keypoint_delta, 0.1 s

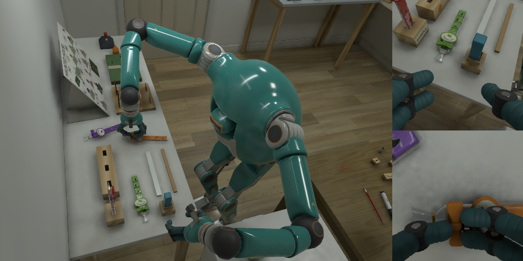R -164 1020 870, 1 100 1, 100 -1 8, 7, tips 0 -13 129, 12 11 130, -12 10 131. L 52 868 413, -43 71 55, 78 0 62, 47, tips 0 33 145, 12 -32 147, -12 -32 146. Base. Camera 1040, 8 74 67, 99 -11 0

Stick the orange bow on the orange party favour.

R500507500507501500494501499t500505498i500495498m500493496 L500500500504500503496500497t500501500i500500500m500500500
